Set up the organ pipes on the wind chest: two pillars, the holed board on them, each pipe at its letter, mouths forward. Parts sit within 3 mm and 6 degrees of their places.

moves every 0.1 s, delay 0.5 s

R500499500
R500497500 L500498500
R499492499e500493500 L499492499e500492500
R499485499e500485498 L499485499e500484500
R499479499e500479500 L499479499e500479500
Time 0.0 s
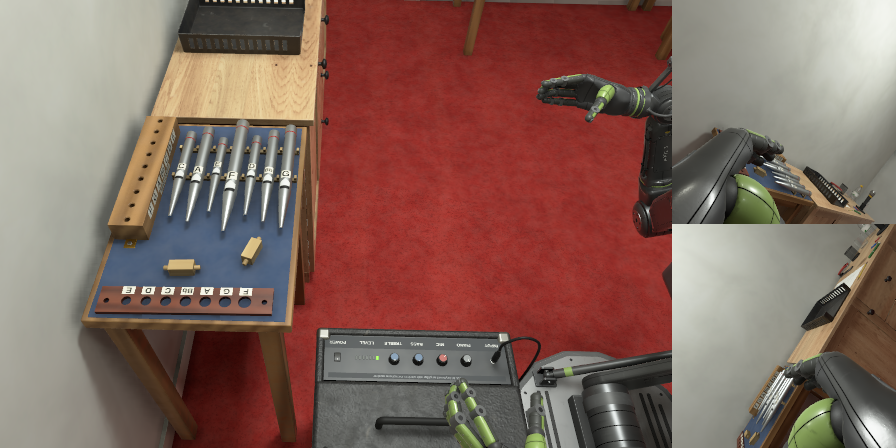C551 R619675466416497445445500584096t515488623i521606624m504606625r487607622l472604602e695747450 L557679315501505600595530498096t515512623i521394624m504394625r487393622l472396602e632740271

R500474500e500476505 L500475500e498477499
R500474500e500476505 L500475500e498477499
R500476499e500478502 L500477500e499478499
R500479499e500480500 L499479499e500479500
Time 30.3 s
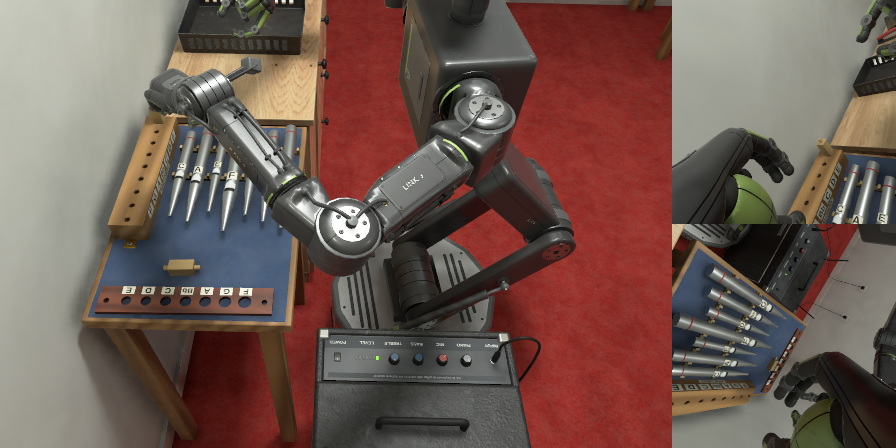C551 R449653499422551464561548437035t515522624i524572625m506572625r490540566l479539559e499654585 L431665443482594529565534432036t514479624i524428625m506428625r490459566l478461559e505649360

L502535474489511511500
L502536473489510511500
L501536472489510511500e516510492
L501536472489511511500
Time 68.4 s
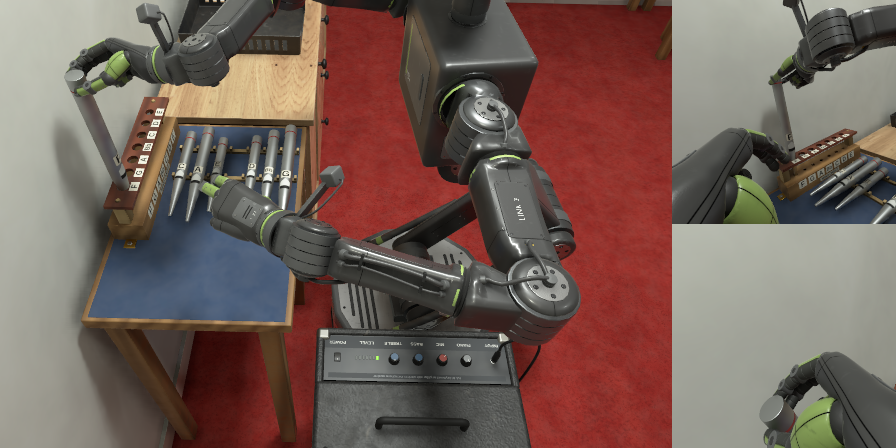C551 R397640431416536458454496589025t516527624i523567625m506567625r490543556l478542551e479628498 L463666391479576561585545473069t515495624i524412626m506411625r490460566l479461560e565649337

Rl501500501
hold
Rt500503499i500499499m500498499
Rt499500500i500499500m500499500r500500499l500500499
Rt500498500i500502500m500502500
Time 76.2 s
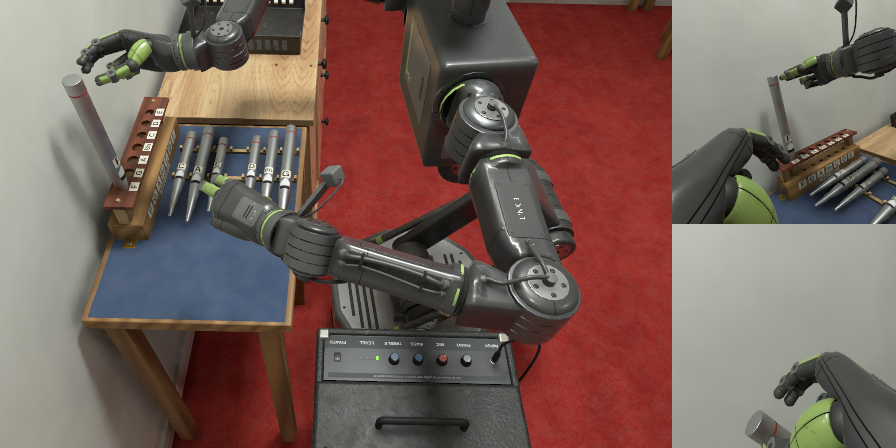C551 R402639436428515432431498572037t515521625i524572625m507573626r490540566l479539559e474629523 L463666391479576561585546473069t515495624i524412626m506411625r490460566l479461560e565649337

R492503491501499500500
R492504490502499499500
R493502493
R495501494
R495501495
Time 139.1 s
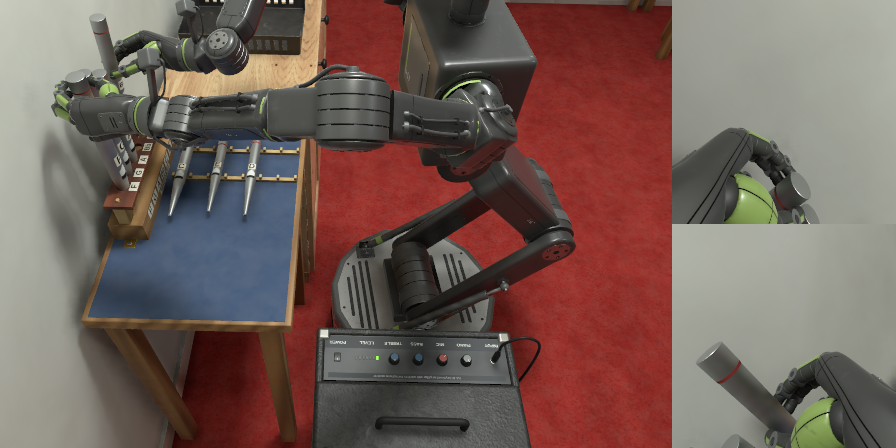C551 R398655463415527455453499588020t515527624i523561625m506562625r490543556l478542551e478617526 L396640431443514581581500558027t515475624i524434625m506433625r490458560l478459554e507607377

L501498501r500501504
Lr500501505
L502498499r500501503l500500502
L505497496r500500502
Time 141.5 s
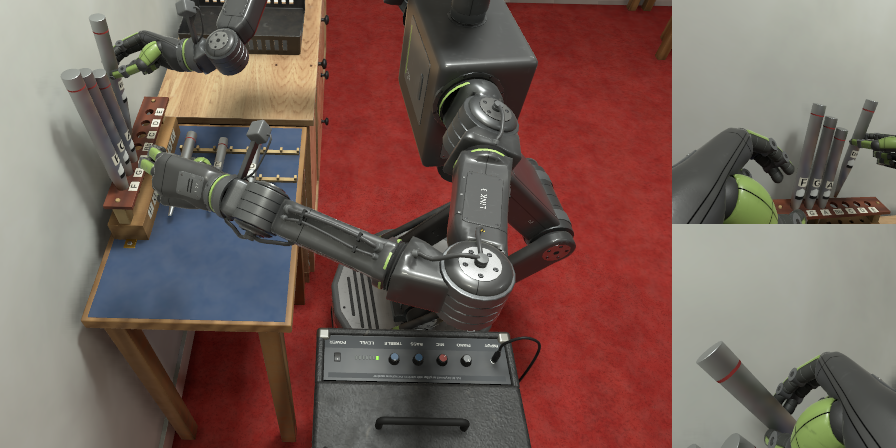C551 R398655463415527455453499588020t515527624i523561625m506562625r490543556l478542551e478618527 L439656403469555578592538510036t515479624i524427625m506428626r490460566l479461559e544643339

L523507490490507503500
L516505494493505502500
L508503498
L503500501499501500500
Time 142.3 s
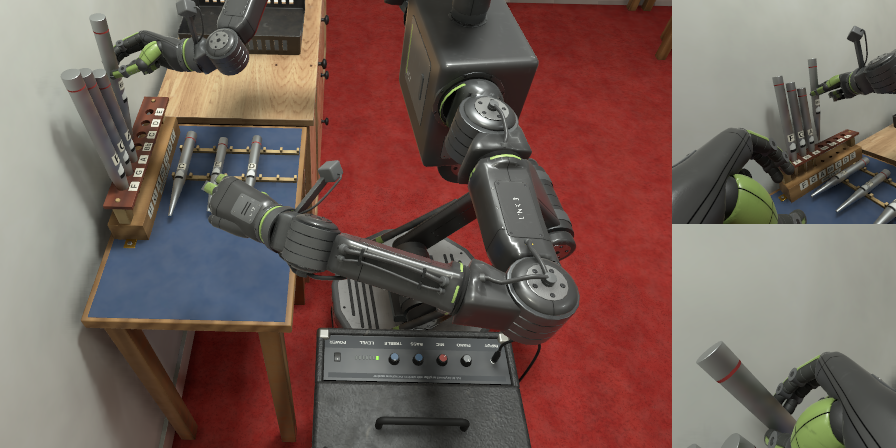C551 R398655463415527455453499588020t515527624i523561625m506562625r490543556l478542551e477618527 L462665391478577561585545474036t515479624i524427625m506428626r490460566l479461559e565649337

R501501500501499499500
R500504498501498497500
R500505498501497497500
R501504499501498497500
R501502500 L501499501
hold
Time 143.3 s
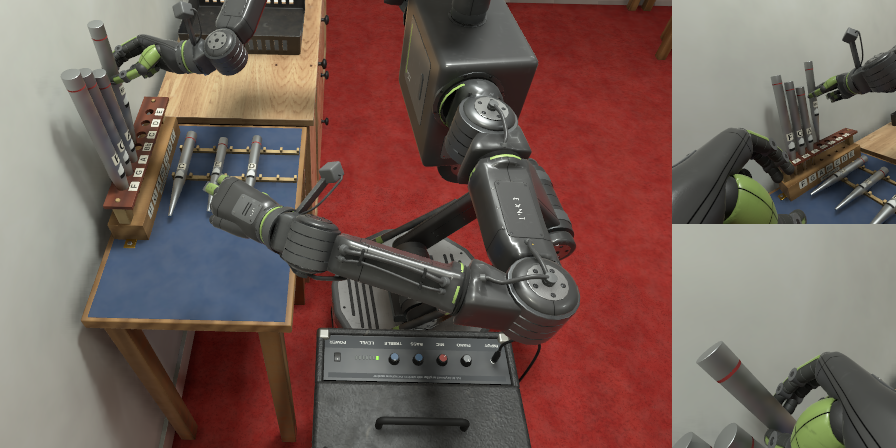C551 R398658461418532453450499587020t515527624i523561625m506562625r490543556l478542551e477618527 L463665392479577561585545473036t515479624i524427625m506428626r490460566l479461559e565649337

R500505503
R501508502
R502505501
hold
R501499501
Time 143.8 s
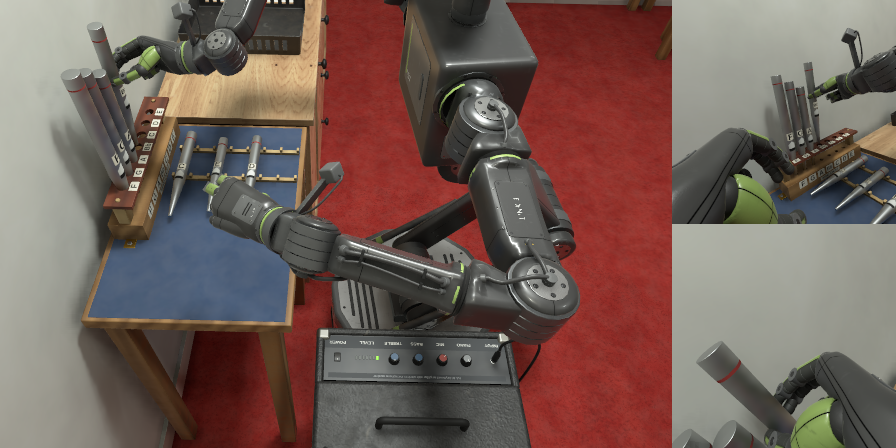C551 R398658461418533452449499586020t515527624i523561625m506562625r490543556l478542551e477618527 L463666391479577561585545473036t515479624i524427625m506428626r490460566l479461559e565649337

hold
R501501501
R501511501499500500500
R501521501
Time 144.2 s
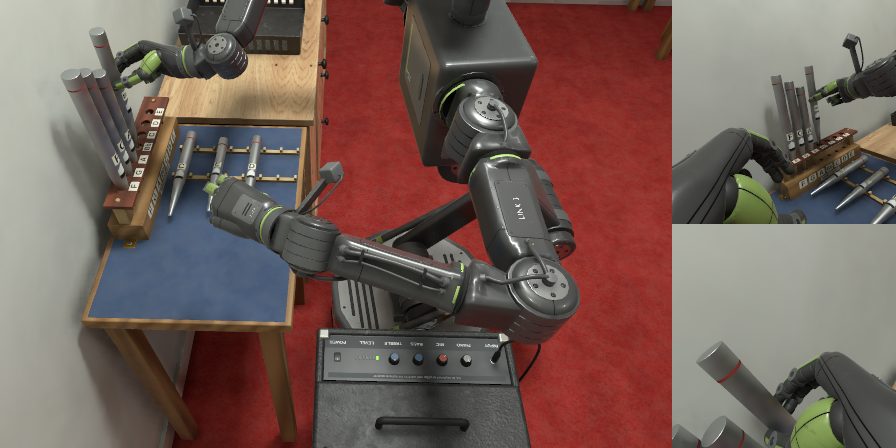C551 R398661462418533452449499586020t515527624i523561625m506562625r490543556l478542551e477620527 L463666391479577561585545473036t515479624i524427625m506428626r490460566l479461559e565649337

R501526501
R501525501
R501519501e497510493
R501512500
R501505501
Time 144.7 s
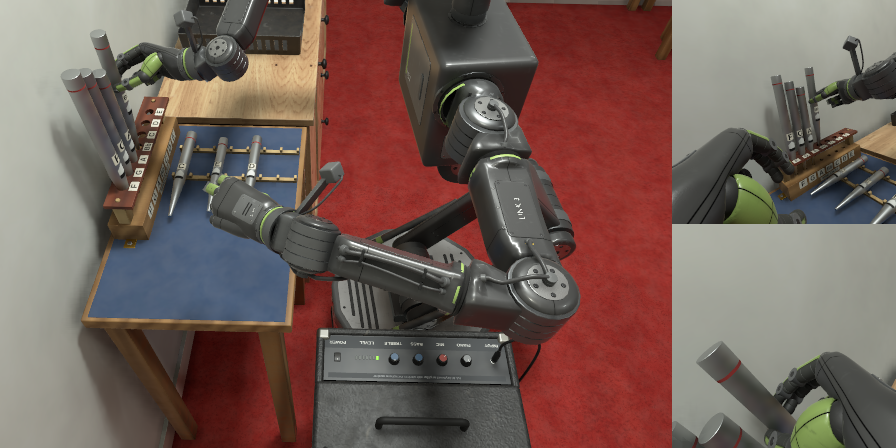C551 R398663461418532452449500586020t515527624i523561625m506562625r490543556l478542551e476621527 L463665391479577561585545473036t515479624i524427625m506428626r490460566l479461559e565649337

hold
hold
hold
R500500500501500500500t503519495i499490497m499492497
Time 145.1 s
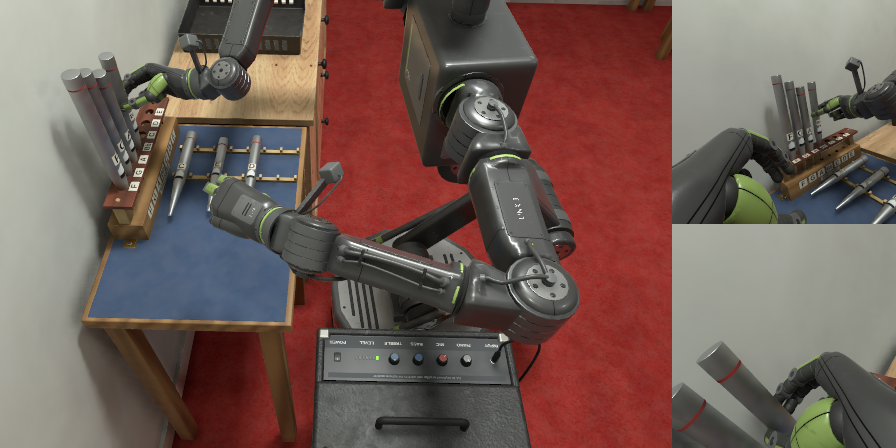C551 R398674461418532452449500586020t515527624i523561625m506562625r490543556l478542551e474627525 L463666391479577561585545473036t515479624i524427625m506428626r490460566l479461559e565649337

R500501499t502515497i499492498m499493498
R500502499501500499500t502512497i500494498m500495498
R500501499501500499500t502509498i499494498m500496498
R501501500t502508498i499495498
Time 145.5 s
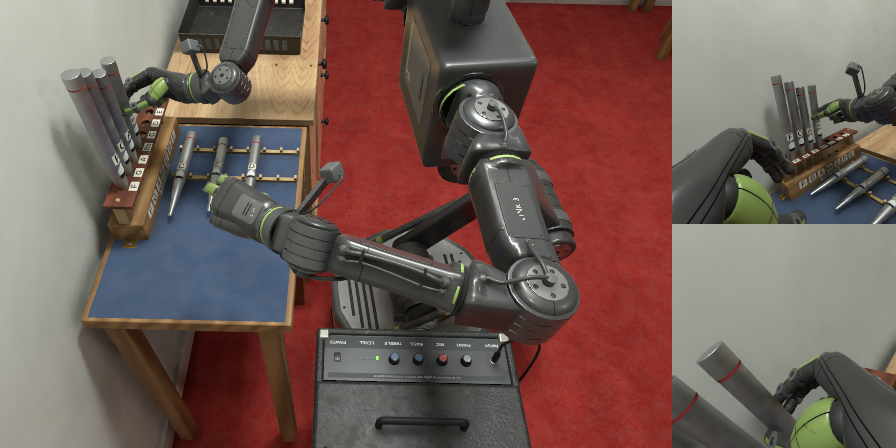C551 R398676461419532452449500586020t515527624i523561625m506562625r490543556l478542551e474628524 L463665391479577561585545473036t515479624i524427625m506428626r490460566l479461559e565649337

R501501501t501507499i499496499m500497499l500500501
Rr499500501
Rt501507499m500498500l501499502
Rt501506499i499496499m500498499r500499502
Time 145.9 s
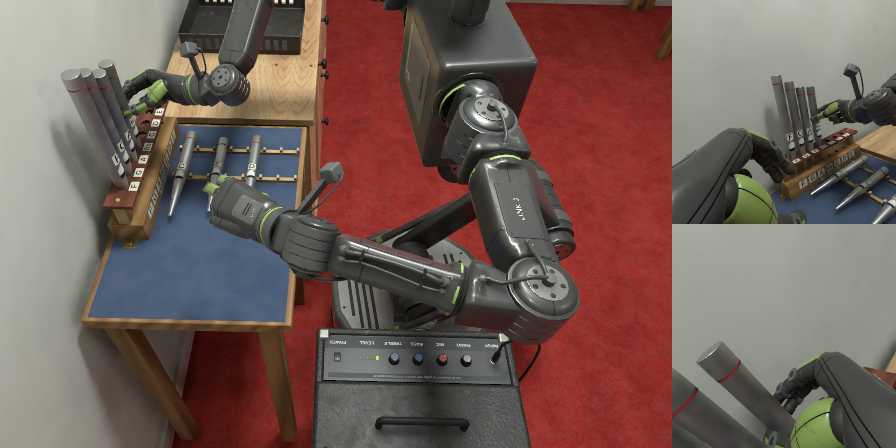C551 R397677461419534452449499586021t515526624i524561626m506562625r490543556l478542551e474628523 L463666391479577561585545473036t515479624i524427625m506428626r490460566l479461559e565649337

hold
Rt500504499i500497499m500498499
Rt500502500i500499500m500499500r500500499
Rt500499500i500501500m500501500r499501499l500500499
Rt500497500i500504500m500503500
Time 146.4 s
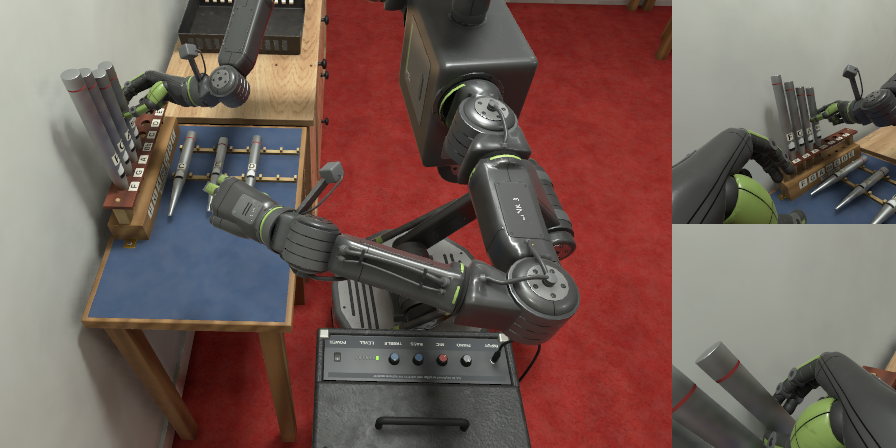C551 R397678460419534452449499586022t516525625i524562626m506562625r490542558l479541552e474629523 L463665391479577561585545473036t515479624i524427625m506428626r490460566l479461559e565649337

Rt500495500i500505500m500506500
Rt500496500i500507500m500507500r500498503l500499502
Rt500499500m500504500r500499504l501499505
Rt500503500r500500504
Rr500500504l500500503
R503498502i500499500r500500502l500500502
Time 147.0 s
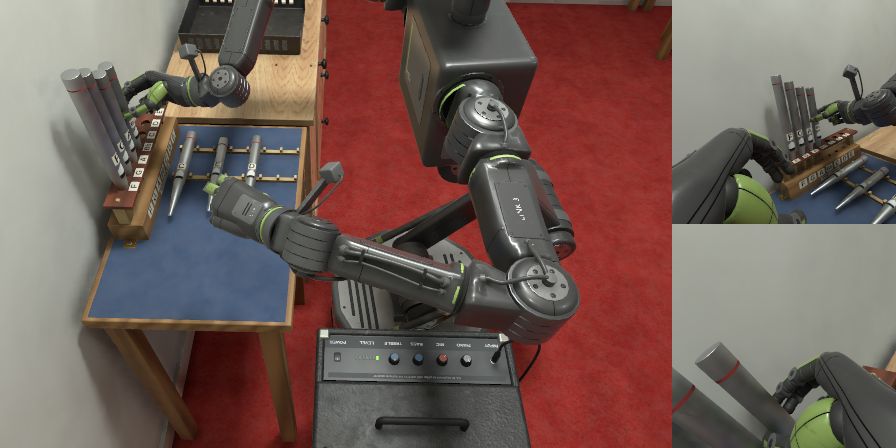C551 R397678460419534452449499586025t515524625i524563626m506564625r489543557l478541552e474629523 L463666391479577561585545473036t515479624i524427625m506428626r490460566l479461559e565649337

R505496504r500500502l500500502
R509493507r500500502
R512492508
R513492509l501500501
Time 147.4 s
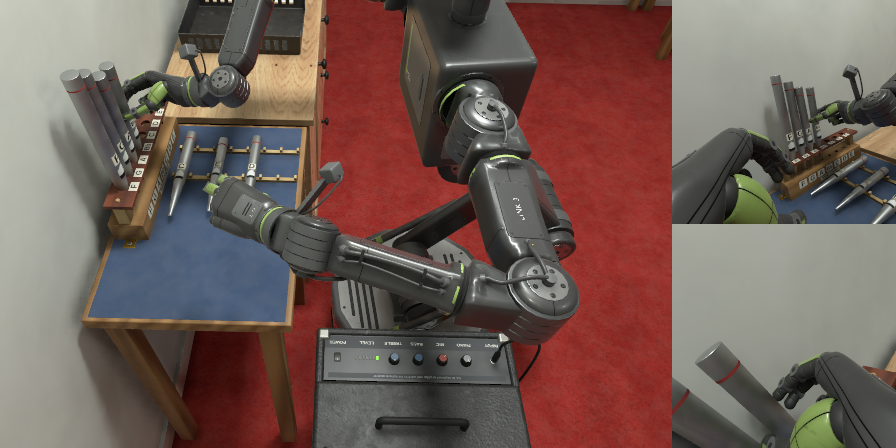C551 R397678460419534452449499586034t515521625i524570626m506569625r489542561l479540556e474629523 L463666391479577561585545473036t515479624i524427625m506428626r490460566l479461559e565649337

R512492508r500499501
R507495506
R503497503l500499501
hold
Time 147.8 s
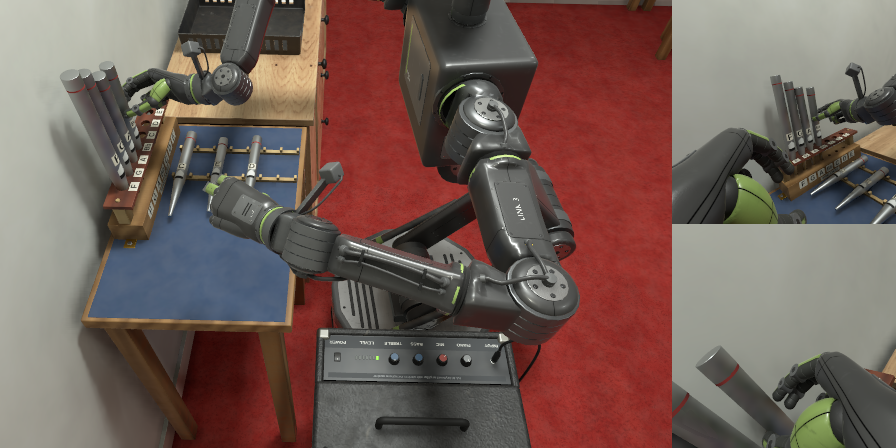C551 R399676462419534452449499586031t515524625i524569626m506569625r490542564l478540558e474627525 L463666391479577561585545473036t515479624i524427625m506428626r490460566l479461559e565649337

hold
hold
R511489497
R522478492500499500500
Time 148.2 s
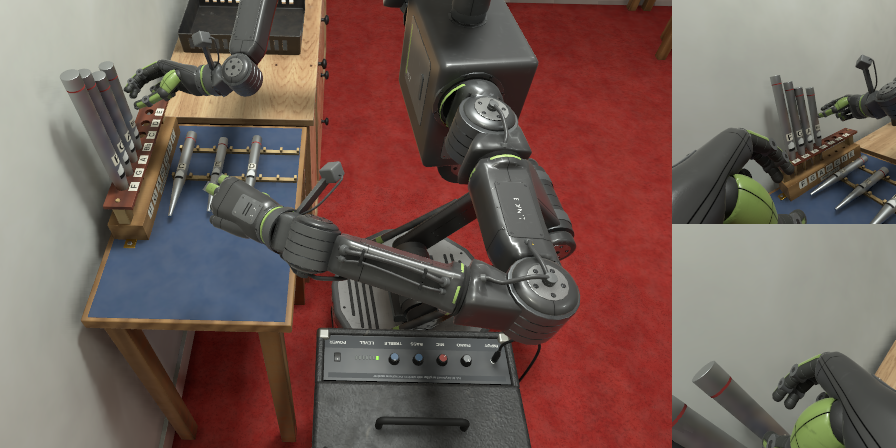C551 R404674465419534452449499586031t515524625i524569626m506569625r490541566l479540559e475624528 L463665392479577561585545473036t515479624i524427625m506428626r490460566l479461559e565649337

R531469488
R534463486501499500500
R526458482501498500500e513473491
R513455479500498499500
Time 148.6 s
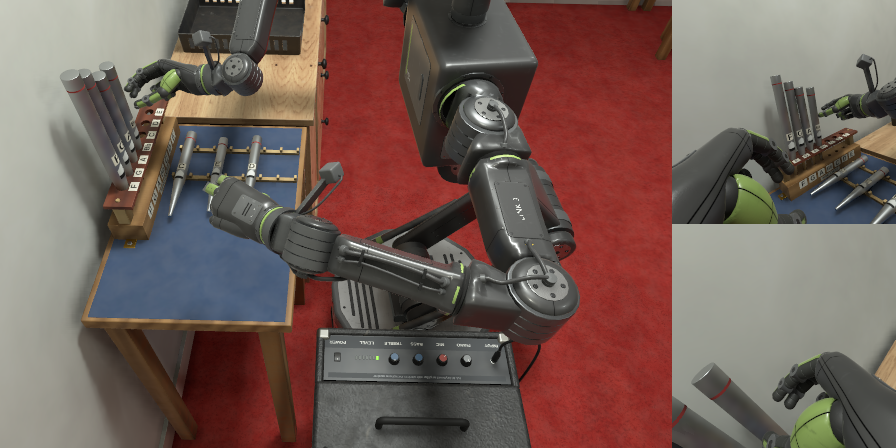C551 R404674465419534453449499586031t515523625i524569626m506569625r490541566l478539560e475624528 L463666391479577561585545473036t515479624i524427625m506428626r490460566l479461559e565649337

R493458477500498499500
R475462477501498500500
R465466479501498500500
R463468479500498500500
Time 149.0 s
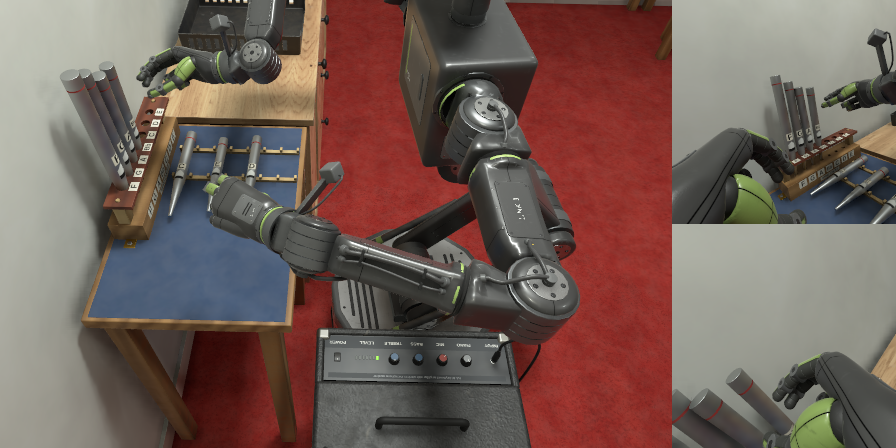C551 R415661460419534452448498586031t515524625i524569626m506569625r490541566l478539560e479616528 L463665391479577561585545473036t515479624i524427625m506428626r490460566l479461559e565649337

R462469480500498500500
R463472481500498500500
R471486487500498500500e494519478
R481502494e491523488
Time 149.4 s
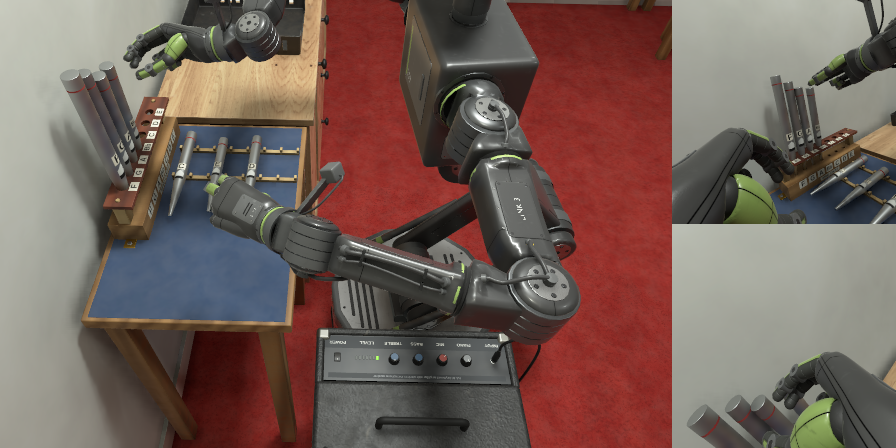C551 R413644449421536450446498584031t515524625i524569626m506569625r490541566l478539560e482608522 L463665391479577561585545473036t515479624i524427625m506428626r490460566l479461559e565649337

R490506501e494515494
R497502502e498506497
hold
hold
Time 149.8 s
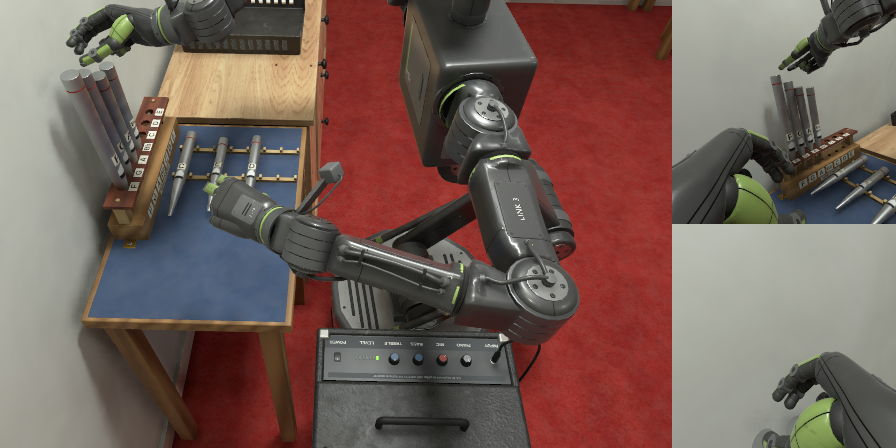C551 R396631439423537448444498583031t515524625i524569626m506569625r490541566l478539560e482611511 L463666391479577561585545473036t515479624i524427625m506428626r490460566l479461559e565649337

hold
hold
hold
R501500501
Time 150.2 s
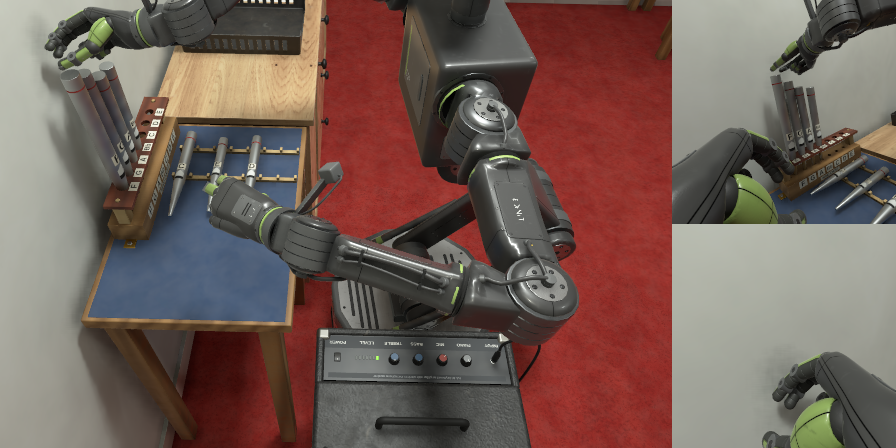C551 R391632437423537448443498582031t515524625i524569626m506569625r490541566l478539560e480617508 L462666392479577561585545473036t515479624i524427625m506428626r490460566l479461559e565649337

hold
hold
hold
R501502503
R501505504e496507501
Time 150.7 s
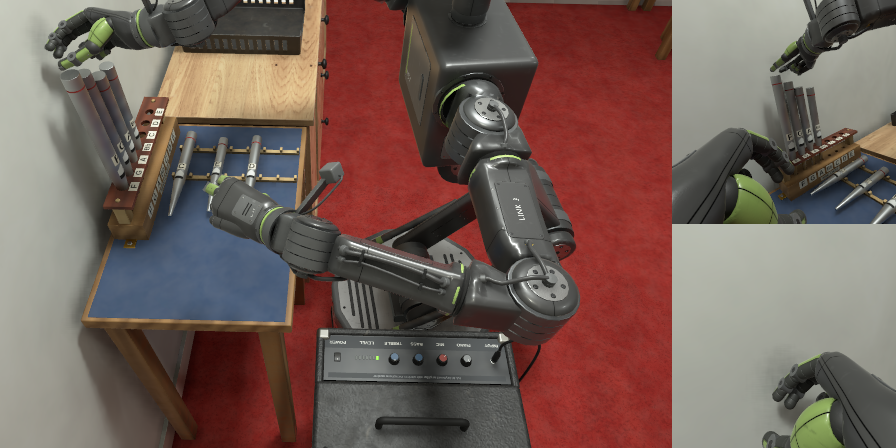C551 R391632437423537448443497582031t515524625i524569626m506569625r490541566l478539560e480617508 L463666391479577561585545473036t515479624i524427625m506428626r490460566l479461559e565649337

R501505503501500499500e496509501
R501503502e497508500
R501501502e497507500
Re497507500
R501500502
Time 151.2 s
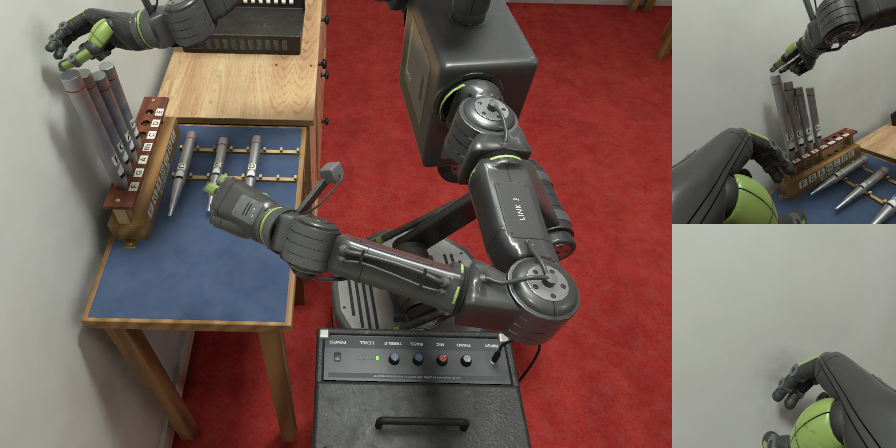C551 R391632437423537447443497582031t515524625i524569626m506569625r490541566l478539560e480618508 L463666391479577561585545473036t515479624i524427625m506428626r490460566l479461559e565649337

hold
R503500501e498507499
R505499499t499501499e498508499
R506499499t498501499e498506498
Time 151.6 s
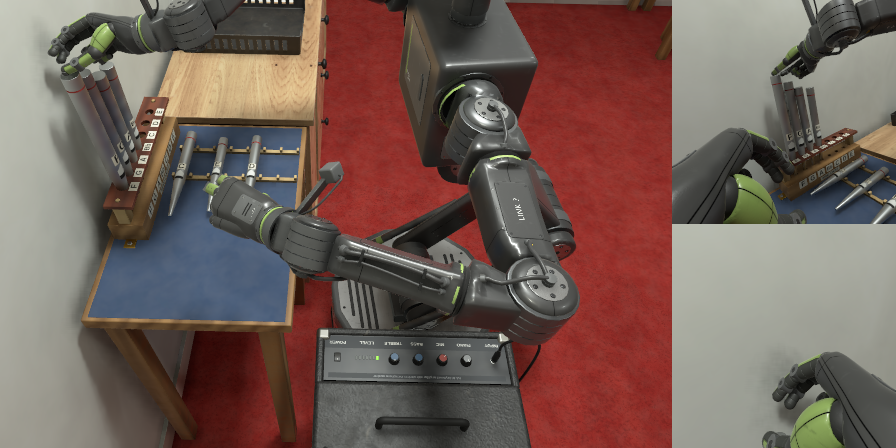C551 R391635438424538448443497582031t515524625i524569626m506569625r490541566l478539560e478621509 L463665391479577561585545473036t515479624i524427625m506428626r490460566l479461559e565649337

R506499499e498505498
R506500499
R505499499t498499500
hold
